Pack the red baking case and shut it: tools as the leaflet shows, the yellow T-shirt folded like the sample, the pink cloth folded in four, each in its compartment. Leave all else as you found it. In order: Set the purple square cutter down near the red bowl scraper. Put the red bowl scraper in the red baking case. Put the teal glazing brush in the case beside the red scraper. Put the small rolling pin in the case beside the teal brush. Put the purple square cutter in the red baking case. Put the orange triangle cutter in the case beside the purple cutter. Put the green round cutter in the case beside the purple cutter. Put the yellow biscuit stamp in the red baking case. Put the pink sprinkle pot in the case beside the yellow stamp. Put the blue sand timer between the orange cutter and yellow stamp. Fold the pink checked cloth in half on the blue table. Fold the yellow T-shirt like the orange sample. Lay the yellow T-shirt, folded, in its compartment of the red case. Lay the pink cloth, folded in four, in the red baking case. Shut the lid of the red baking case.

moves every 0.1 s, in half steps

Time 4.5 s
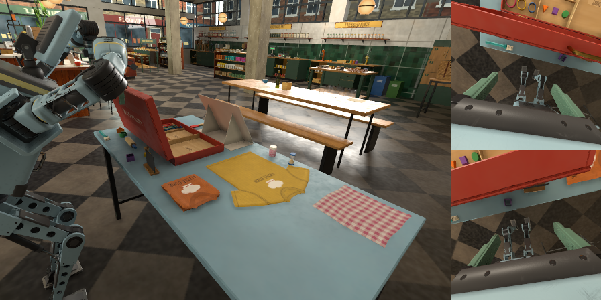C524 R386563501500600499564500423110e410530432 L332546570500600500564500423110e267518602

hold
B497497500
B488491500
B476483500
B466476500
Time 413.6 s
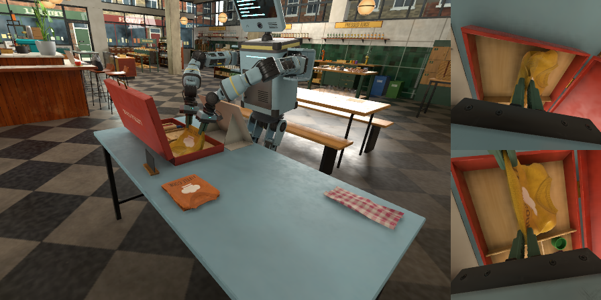C524 R450620584498595469425478438007e456528667 L471620559469595503425478438008e553528549

R521526516505500493500 L522526518507500492500
R522528518507500492500 L522528518507500492500
R522526518507500492500 L521526516505500493500
R520526517505500493500 L521526516505500493500
R516522514504500496500 L518522513505500493500
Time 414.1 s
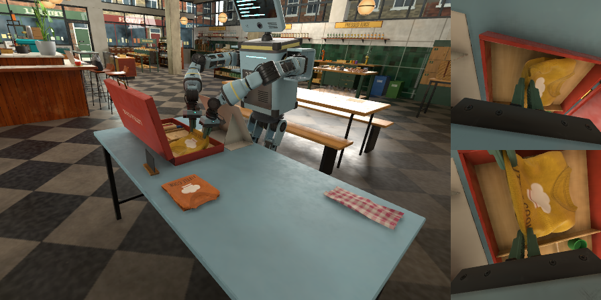C524 R456627589504597474424487437007e455533667 L477628564476597509424487436008e554532549

R512514510504500496500 L512514510
R506506504 L504506504502500499500
hold
L500500500
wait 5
R504502504 L504500504501502497500
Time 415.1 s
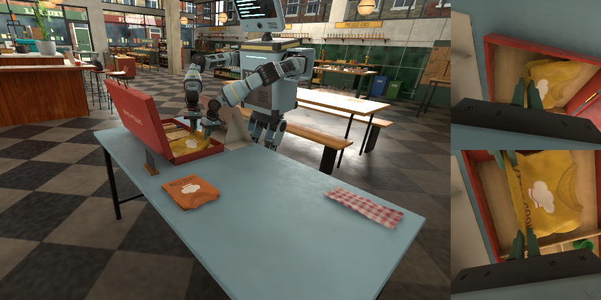C524 R457629590506597476424489436007e456534667 L478629565477597510424488436008e554534549

R509504509501500497500 L510502511503502496500
R512506514503500496500 L512504514504500496500
R514508515504500496500 L514508515504500496500
R513510513504500496500 L514510515504500496500
R513512512505500493500 L513512512505500493500
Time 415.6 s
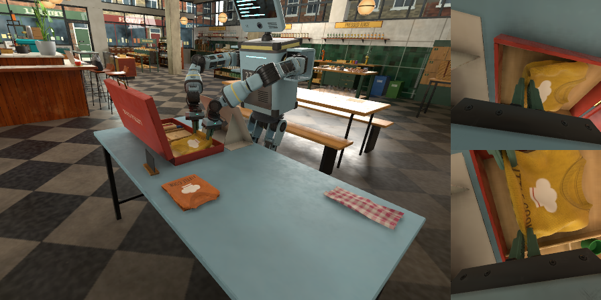C524 R460630593509597478423493436007e455535669 L481630568481597513423493437008e555534549

R512514510505500493500 L512514510505500493500
R508516507505500493500 L509516509505500493500
R508518507505500493500 L508518507505500493500
R507522505506500495500e509514491 L507522505506500495500
R505518502504500496500 L505518502506500495500
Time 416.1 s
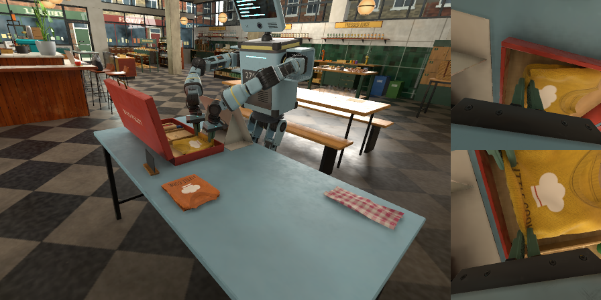C524 R462635595515597484423501436007e456539668 L484635571487597518423502436008e554539550

R503514501504500496500 L503512501504500496500
L500506500
hold
hold
hold
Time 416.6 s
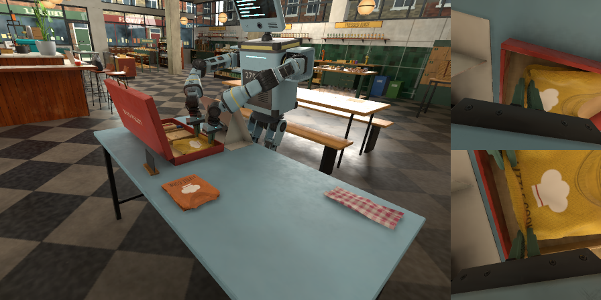C524 R463637595517597485423504436007e457541667 L484637571489597520423504436008e554541551

R500500500500500500507 L502502499500500500506
R499500503500500500521 L502502499500500500521
hold
R500500500
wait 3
R500498500
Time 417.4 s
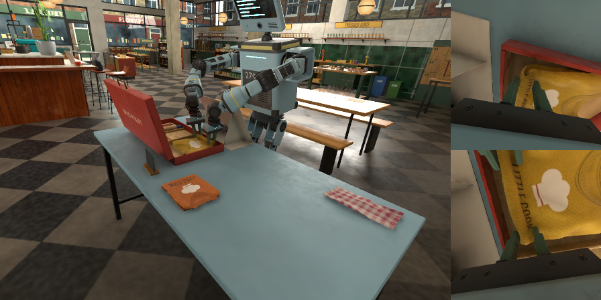C524 R463637595517597485423504436028e457541667 L484637571489597520423504436029e554541551

R500488500498500501500 L500490500
R500476500 L500476500498500501500
R498464501499500503500 L498462501496500502500
R500458500497500504500 L500458500497500504500
R500456500 L500456500497500504500
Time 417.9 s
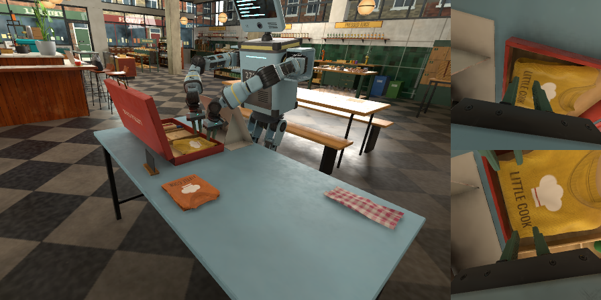C524 R463630595515598484423501436028e455535669 L484630571487597518423502436029e555536548

R500458500497500504500e493462508 L497456499497500504500e503460492
R493458495496500504500e496462504 L493456495497500504500
R488456490496500504500 L488458490497500504500
R482460487497500504500 L484460486496500504500
R480464483497500504500 L479462484496500504500
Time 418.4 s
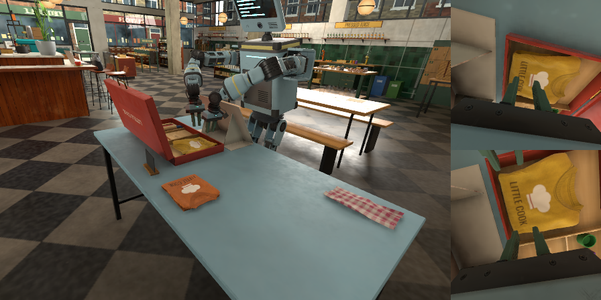C524 R460618594511597480423496436028e453527671 L482618569483597515423497436029e557527547

R481470485497500504500 L481470485497500504500
R486480489497500504500 L487480491497500504500
R493490495 L493490495
hold
hold
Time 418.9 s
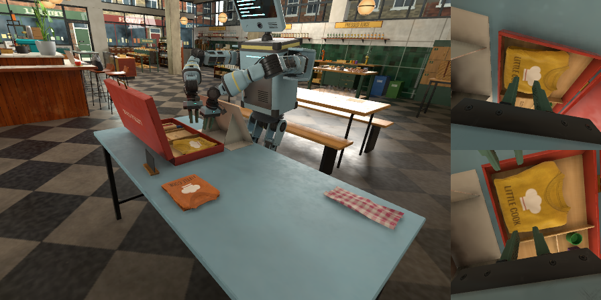C524 R457613591509597479423493436028e453525671 L479613566481597513423494436029e556524547

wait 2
B500501500
B500503500
B500506500
B499508500
B499509500
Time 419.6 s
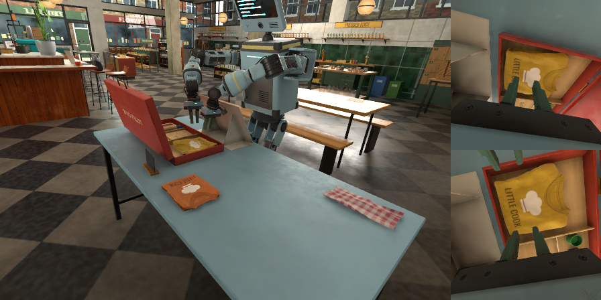C524 R459613589509597479423493436028e455525669 L480613565481597513423494436029e558524545

B499510500
B499512500
B499514500
B499516500
B499518500
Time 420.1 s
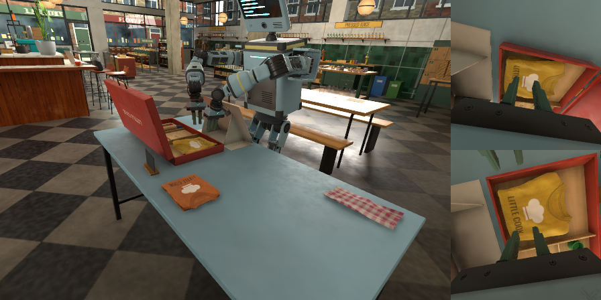C524 R464613584509597479423493436028e460525664 L485613560481597513423494436029e563524540

B498519500
B498520500
B498522500
B498523500
B498525500
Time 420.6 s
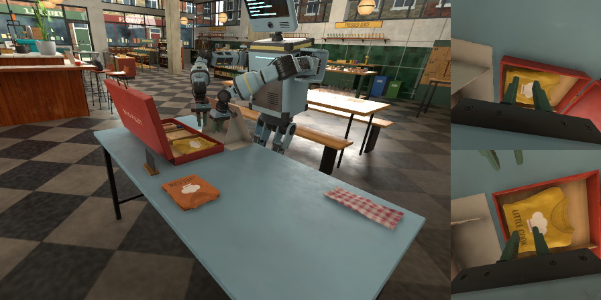C524 R472613576509597479423493436028e468525656 L493613551481597513423494436029e571524532

B498527500
B498528500
B498529500
B498530500
B498531500
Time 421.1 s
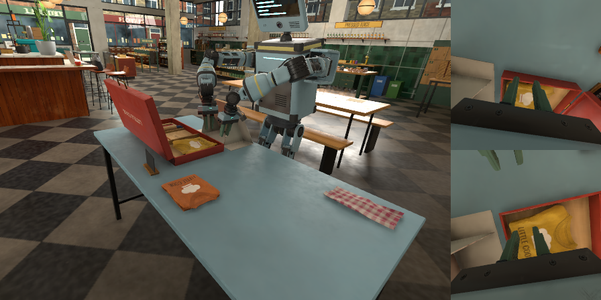C524 R483613565509597479423493436028e479525645 L504613540481597513423494436029e582524521

B498532500
B497533500
B497535500
B497536500
B497536500
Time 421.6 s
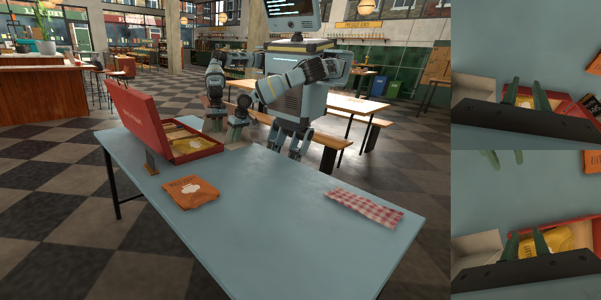C524 R496613552509597479423493436028e492525631 L517613527481597513423494436029e595524507

B497537500
B497538500
B497538500
B497539500
B497539500
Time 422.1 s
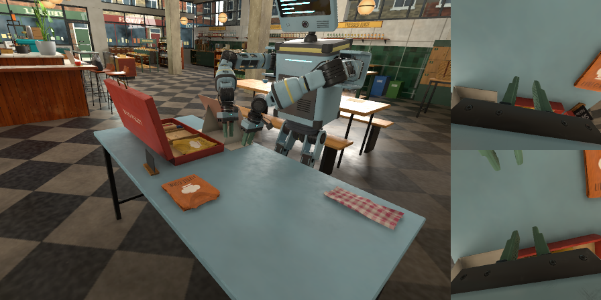C524 R511613536509597479423493436028e507525616 L532613512481597513423494436029e610524492

B497540500
B497540500
B497540500
B497540500
B497541500
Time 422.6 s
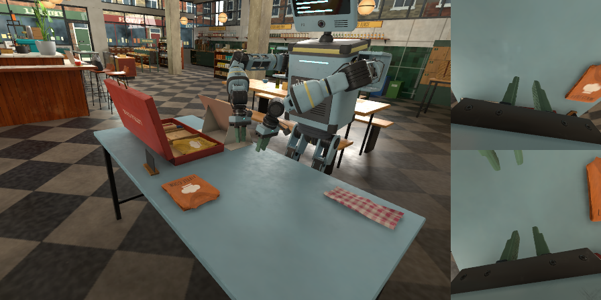C524 R525613522509597479423493436028e522525600 L546613497481597513423494436029e625524476

B497540500
B497540500
B497540500
B497540500
B497540500
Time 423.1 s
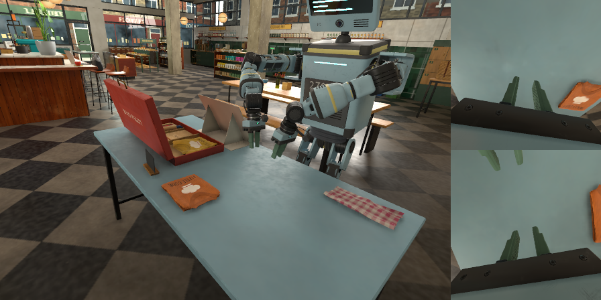C524 R542613504509597479423493436028e538525584 L563613480481597513423494436029e641524460

B497539500
B497539500
B497538500
B497537500
B497537500
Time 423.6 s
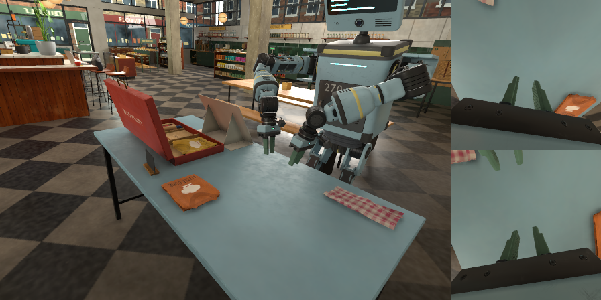C524 R555613491509597479423493436028e553525569 L576613466481597513423494436029e656524445

B497536500
B497535500
B497534500
B498533500
B498532500
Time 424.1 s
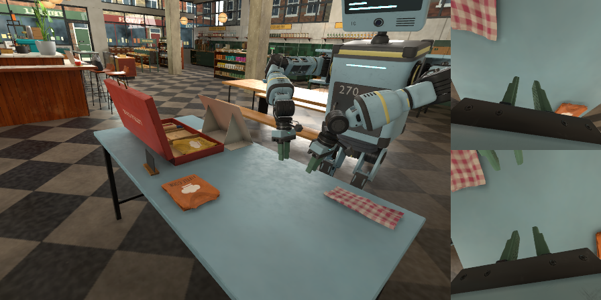C524 R570613475509597479423493436028e566525555 L591613451481597513423494436029e669524431

B498531500
B497530500
B497528500
B498527500
B498526500
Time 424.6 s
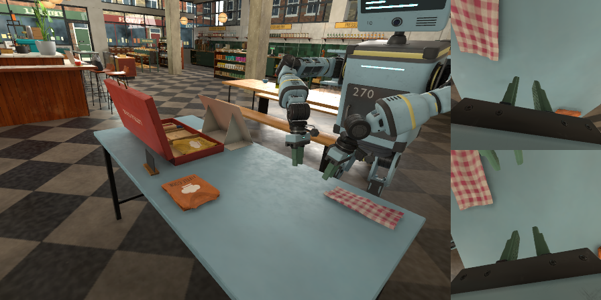C524 R580613465509597479423493436028e577525544 L602613440481597513423494436029e680524420

B498524500
B498523500
B499522500
B499520500
B499518500
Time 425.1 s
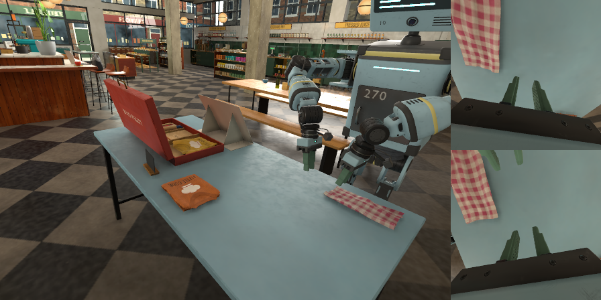C524 R590613455509597479423493436028e586525534 L611613430481597513423494436029e689524411

B499516500
B499515500
B498513500
B499512500
B499510500
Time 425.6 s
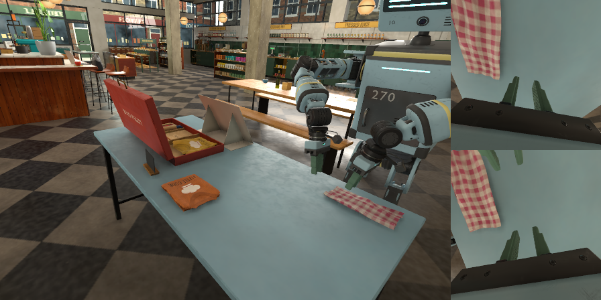C524 R596613449509597479423493436028e592525529 L617613424481597513423494436029e695524405

B499508500
B500506500
B500504500
B500503500
hold
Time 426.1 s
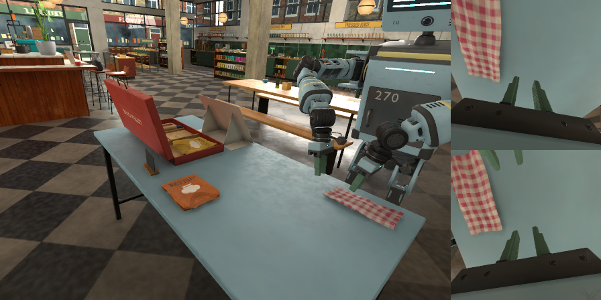C524 R598613447509597479423493436028e594525527 L619613422481597513423494436029e697524403

hold
hold
R501500502
R511502504499508498500 L503502501502508499500
R521504507500516496503 L504504500504516498503
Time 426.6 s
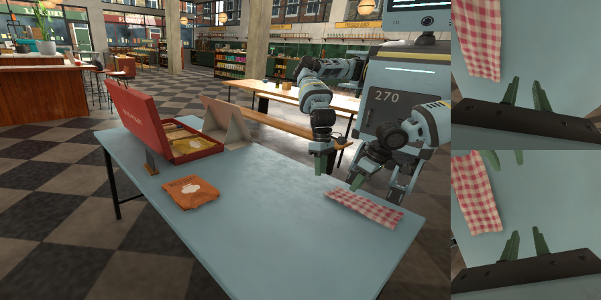C524 R599613447509597478422493438028e594524527 L619613422482597514422494438029e697525403

R532506511502522495500 L506506499504522498500
R539508512501526493500 L508508503504526496500
R544510512501530493500 L509508504506530495500
R544510512501530493500 L509510504504532496500
R545508509499530494500 L509510504504530498500
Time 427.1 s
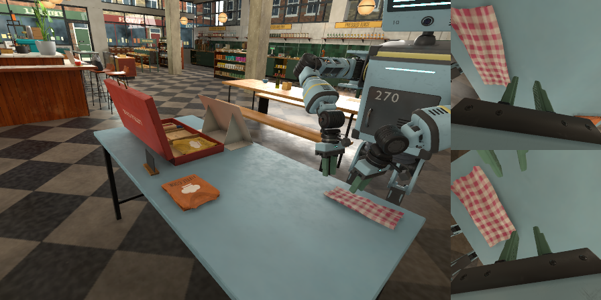C524 R609616450509597477409499460031e594522527 L621616423490597522408499460032e697530403

R543508510498530496504e502498499 L508508507504530500504
R545508509498532496500e498510501 L511508508503532501500
R545508509497532499500e498514501 L511508508502532499500
R544510507497532499500 L512512510502530499500
R540506504497532499503 L510506511503530501503
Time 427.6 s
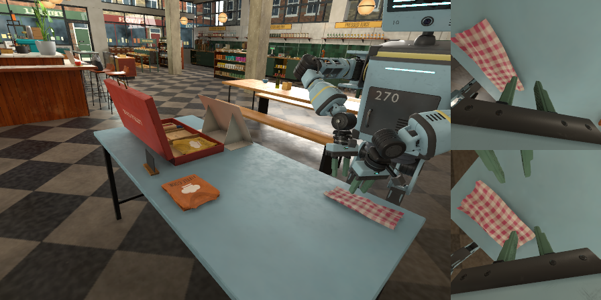C524 R621618452503596473401500489035e594523526 L624618425497596527401500489036e696534404

R543510505497530499500 L513508509503530501500
R543510505497530499500 L514510511502532499500
R542508504497532499500 L513510513502532499500
R541508502497532499503e515512477 L512508514502530499503
R538508501497532499500 L512508514502530499500
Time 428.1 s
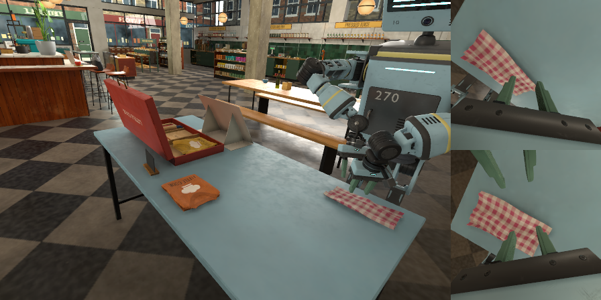C524 R632620453495596471402500518041e597526521 L628620428505596528402500518042e695537405

R538508501497532499500 L513508516504532498500
R538510501498532501500 L515510517504532498500
R538508499498530501503 L514508515502530499503
R538508499498530501500 L517508516502530499500
R538512499498530501500e525522470 L519510520502532499500
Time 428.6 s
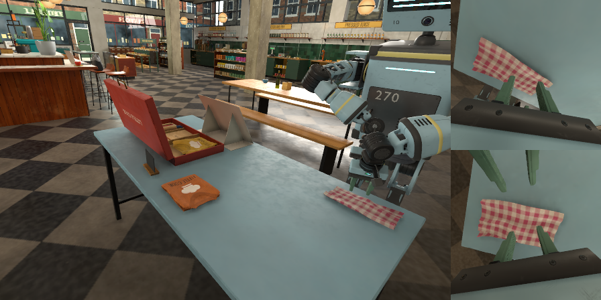C524 R643623453485595472411500546044e602533514 L632623433515595528411500547045e693539407

R538514496496532502500e529524468 L522514521502530499500
R538518496496532502504e532530470 L527518522504530498503
R536522495498530501500e533534472 L527522522504532498500
R531530495498530501500e533538477 L524530521501530497500
R521546496498524501500e531544482 L517546516501522497500
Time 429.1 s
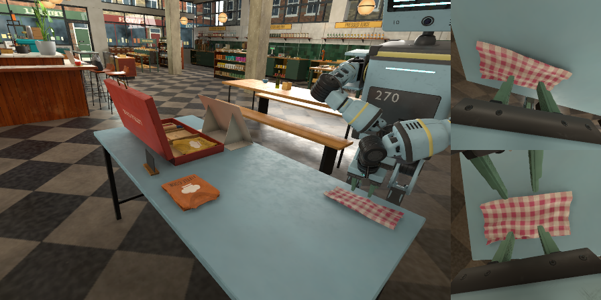C524 R652627453477594476427500568048e611542506 L638627438523594525427500569048e692542409

R509554496498516501500e526542489 L507554510502516499500
R503554496500510500500 L505554506500510500500
R501540497 L502542504500506500500
R500522500500502500500 L500522500
hold
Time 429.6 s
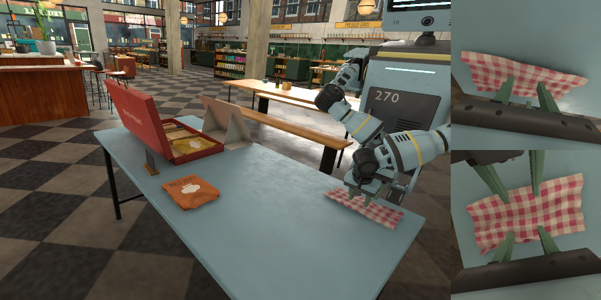C524 R654640452474594478436500577048e616551505 L640640440527594522436500577048e690550414

R500500500
L500500500
R500502500 L500504500
R500510500 L500512500
R500520500 L500522500
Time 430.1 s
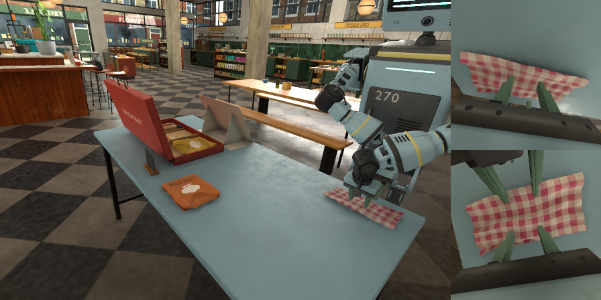C524 R654641452474594478436500577048e616551505 L640641440526594522436500577048e690550414

R502524499 L500528500
R502524499 L502528499
R500516500 L502520499
R499508498 L504512503
R497506499 L501506502
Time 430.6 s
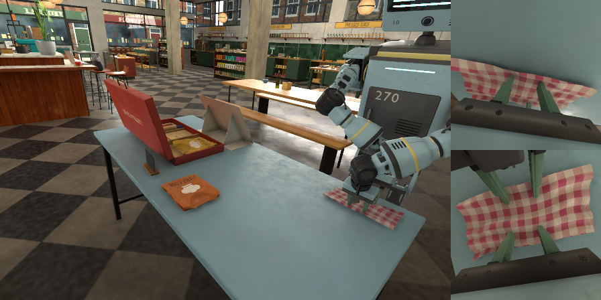C524 R654646451474594478436500577048e618555505 L640647440526594522436500577048e690554417

R499506498 L503508501
R497506499 L504510503
R499504498
R497506499 L503508501
hold
L503506501
hold
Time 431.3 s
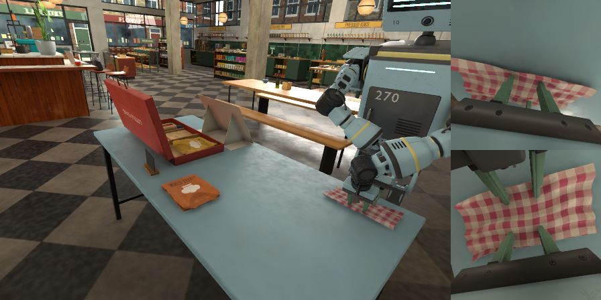C524 R654647451474594478436500577048e618556505 L640647440526594522436500577048e690554417

hold
R497504499500500500491 L501504502500500500493
hold
L502506499
R498504501500500500503
R498504501500500500497 L502506499499500498495
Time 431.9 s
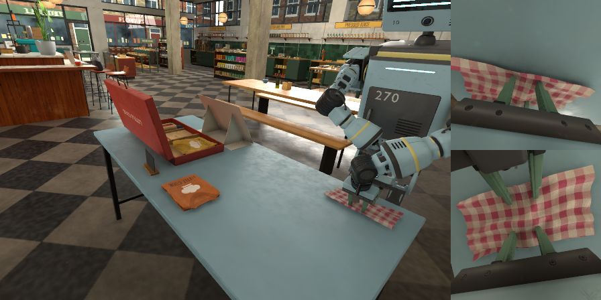C524 R654647451474594478436500577042e618556505 L640647440526594522436500577041e690554417

R497506499
hold
R498506501500500500492
hold
R498506501500500500504
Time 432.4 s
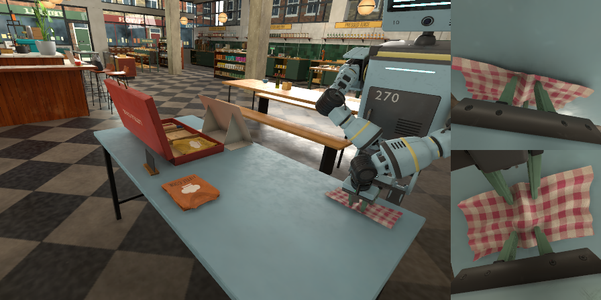C524 R653647451474594478436500576035e618556505 L640647440526594522436500576036e690554417

L502508499
hold
R497506499500500500495 L502508499500500500494
hold
R498506501500500500490 L502506499500500500490
hold
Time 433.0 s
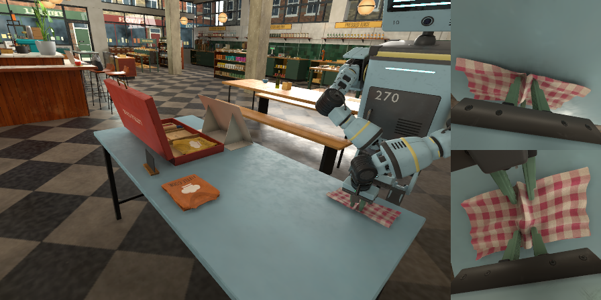C524 R653647451474594477435500576023e618556506 L640647441526594523436499576023e690554417

R498506501502502499510 L502506499499500498509
hold
R498506501500500500500
L502508499
R498506501500500500491 L502508499500500500492
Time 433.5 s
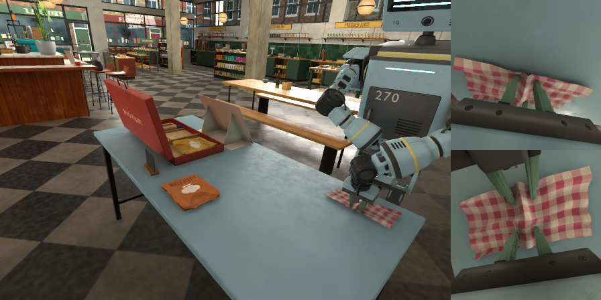C524 R653647451474594478436500577032e618556506 L640647440526594522436500577032e689554417

R498506501500500500490
R498508501502500499495
R498508501502500499504 L502506499
L502506499498500501503
R498506501 L502508499
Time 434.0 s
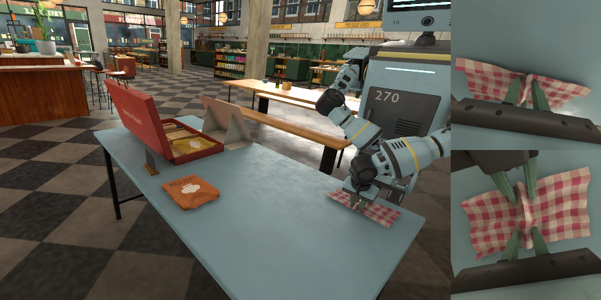C524 R653647451474594478436500576026e618556506 L640647440526594522436500576027e690554417

R498506501500500500493 L502508499500502500495
hold
R498506501500500500492 L502506499499500498500
hold
R498508501502502499496 L502508499500500500494
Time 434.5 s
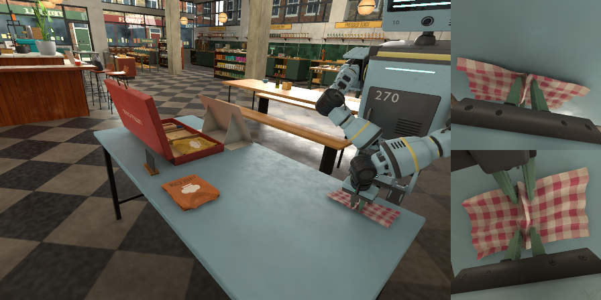C524 R653647451474594477435500576019e618556506 L640647441526594522436500577020e689554417

hold
R498506501500500500494 L504508498500500500494
hold
R498506501500500500496 L502508499499500498497
hold
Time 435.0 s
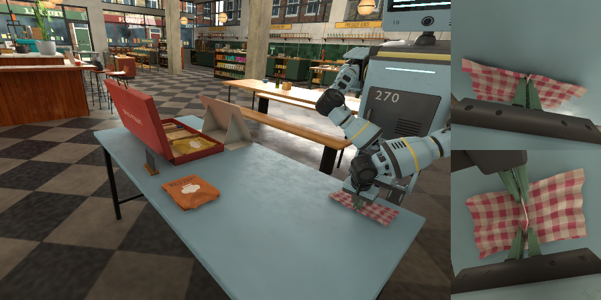C524 R653647451474594477436500577010e618556506 L640647440526594522436500577003e690554417

R499508503502500499495 L501506502
R498508501502500499495
hold
hold
R499506503 L500508500
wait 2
R496508502
hold
L500506500
R499508503
L500508500
hold
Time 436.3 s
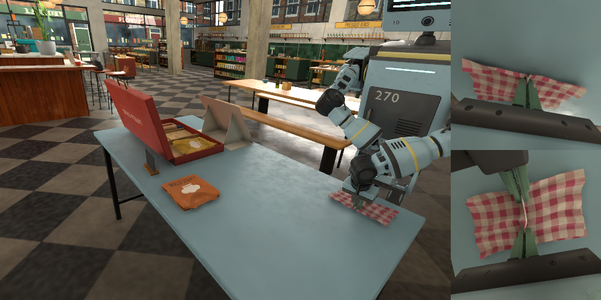C524 R653647451474594478436500577003e618556506 L640647440526594522436500577003e689554417

hold
hold
hold
hold
L500506500
hold
R499506503
hold
L500508500
R499508503
hold
hold
hold
hold
hold
L500506500
hold
hold
hold
L500508500
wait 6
L500506500
hold
hold
R499506503 L500508500
hold
R498508501
hold
hold
hold
hold
hold
R499506503 L500506500
hold
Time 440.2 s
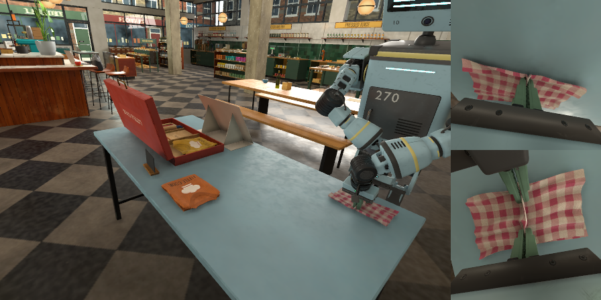C524 R653647451474594478436500577003e618556506 L640647440527594522436500577003e689554417

R498508501
L502508499
hold
hold
R499498503 L500498500
R500488504 L500488500
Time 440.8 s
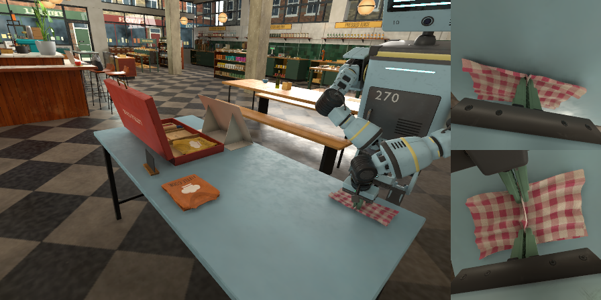C524 R653647451474594478436500577003e618556506 L640647440527594522436500577003e690554417

R499472503 L499472498
R500462500 L499462498
R503462501 L500462500
R503464501e494474496 L500462500
R502462499e493472495 L499462498
